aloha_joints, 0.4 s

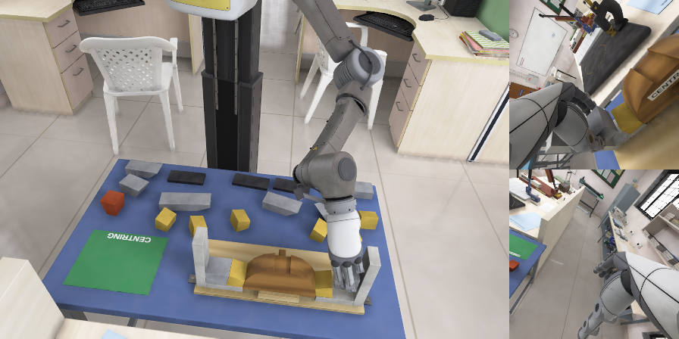R joints 44 106 -33 122 -93 60 -140, 488 -375 496, 0 0 -100, 100 0 0, 104, tips 9 -10 133, 25 112 135, 7 113 135, -11 113 131. L joints 19 52 -31 72 17 -51 39, 634 639 108, -9 33 -94, -95 -30 -1, 42, tips 14 -20 134, 26 -78 136, 7 -78 136, -11 -47 61. Torso joints 906. Base. Camera 1141 606 799, -70 -27 -66, -39 92 4
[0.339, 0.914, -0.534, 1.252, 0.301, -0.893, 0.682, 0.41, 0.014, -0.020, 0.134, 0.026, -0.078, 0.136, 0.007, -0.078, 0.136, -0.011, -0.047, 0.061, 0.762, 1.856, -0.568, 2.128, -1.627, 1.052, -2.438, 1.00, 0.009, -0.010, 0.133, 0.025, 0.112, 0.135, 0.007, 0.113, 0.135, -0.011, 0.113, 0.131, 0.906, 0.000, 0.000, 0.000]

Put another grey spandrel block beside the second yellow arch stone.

[0.351, 0.882, -0.569, 1.158, 0.294, -0.810, 0.686, 0.26, 0.016, -0.043, 0.129, 0.024, -0.067, 0.133, 0.006, -0.066, 0.132, -0.011, -0.046, 0.061, 0.760, 1.856, -0.569, 2.129, -1.628, 1.050, -2.437, 1.00, 0.009, -0.010, 0.133, 0.025, 0.112, 0.135, 0.007, 0.113, 0.135, -0.011, 0.113, 0.131, 0.907, 0.000, 0.000, 0.000]
